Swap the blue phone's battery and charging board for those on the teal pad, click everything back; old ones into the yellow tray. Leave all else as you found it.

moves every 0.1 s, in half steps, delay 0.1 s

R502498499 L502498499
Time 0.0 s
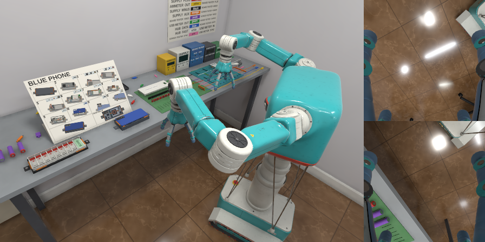C538 R559636508501600500451500413126t500427623i572500623m500572623r428500623e605593561 L502645411499600501549500587126t500573623i573500623m500427623r427500623e537602348

R499496508
R495494522500498503500
R488490543499496508500
R482488561499494511500
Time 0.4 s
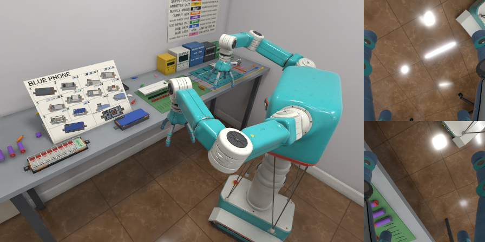C538 R558636510500600500451500413126t500427623i572500623m500572623r428500623e606594562 L502645411499600501549500587126t500573623i573500623m500427623r427500623e537602348

R476484578497492512500
R473482591497490515500
R471482598498490517500
R471482598498490514500
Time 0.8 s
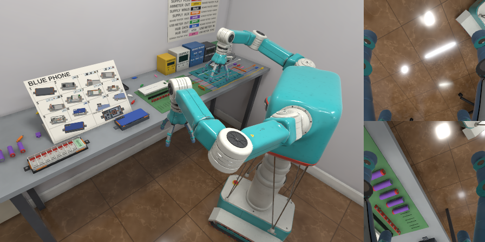C538 R552633526491600498457494410126t500427623i572500623m500572623r428500623e613595571 L502645411499600501549500587126t500573623i573500623m500427623r427500623e537602348

R469480596500490516500
R471482598500490516500
R471482598500490516500e526502520
R471482595500492516500e523498515
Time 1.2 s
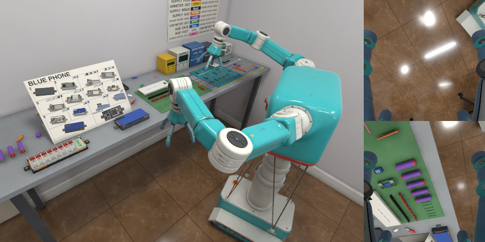C538 R545630550479598495466487407126t500427623i572500623m500572623r428500623e620597577 L502645411499600501549500587126t500573623i573500623m500427623r427500623e537602348

R471482595501492517500
R473482594500490516500
R476482586501492514500
R478486572500494513500
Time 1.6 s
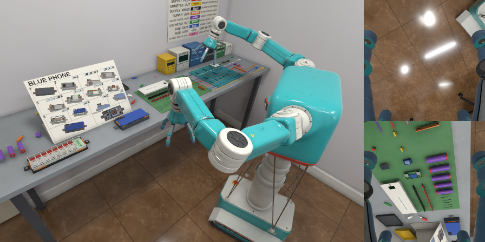C538 R539627568469595492473484405126t500427623i572500623m500572623r428500623e623598580 L502645411499600501549500587126t500573623i573500623m500427623r427500623e537602348

R484488554500494510500 L502496499
R489492537501496507500
R493494521
R498496507501500502500
